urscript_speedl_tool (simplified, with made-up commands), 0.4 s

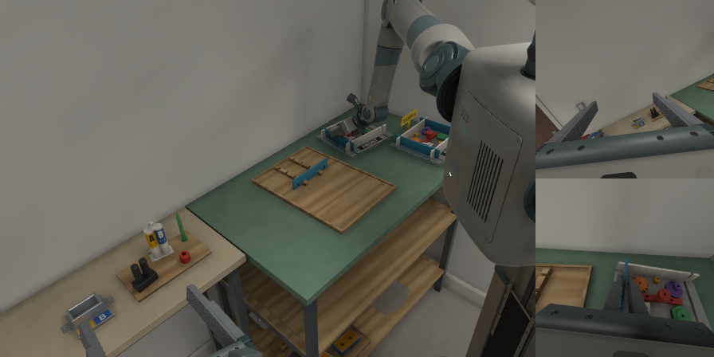R 191 842 1433, -45 64 63, 81 0 58, 14. L -197 432 321, -62 7 78, 76 30 57, 128. Base. Camera 901, -5 59 81, 100 9 0

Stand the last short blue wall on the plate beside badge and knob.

right: speedl(in_tool([0.096, -0.047, -0.114, 0.27, -0.02, -0.22]), a=5)
right: rq_move(227)
left: speedl(in_tool([0.000, 0.000, -0.001, 0.00, 0.00, 0.00]), a=5)
left: rq_move(0)
set_base([0.000, 0.000, 0.000])
